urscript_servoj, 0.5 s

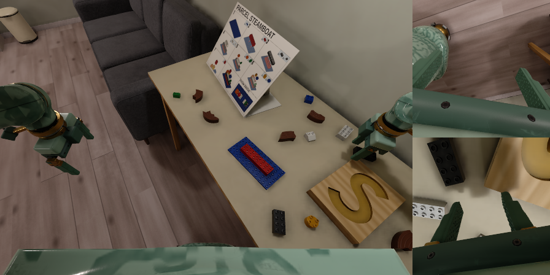R joints 60 73 -74 86 102 -82 -26, 438 -507 62, 3 -3 -100, -89 46 -4, 58. L joints 70 75 -81 115 103 -93 -20, 396 374 113, 1 1 -100, 100 1 1, 110. Torso joints 336. Base. Head 0 56. Camera 138 0 580, 56 0 -83, 0 -100 0
servoj([1.0516, 1.2778, -1.2861, 1.4945, 1.7885, -1.4261, -0.4567]) # right
rq_move(121) # right
servoj([1.2174, 1.3007, -1.4064, 2.0006, 1.8050, -1.6188, -0.3576]) # left
rq_move(0) # left
set_torso([0.336])
set_base([0.000, 0.000, 0.0000])
set_head([-0.0007, 0.9786])

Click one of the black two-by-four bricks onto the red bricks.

servoj([1.0423, 1.2001, -1.2407, 1.1432, 1.8876, -1.4575, -0.8530]) # right
set_base([0.000, 0.000, 0.0001])
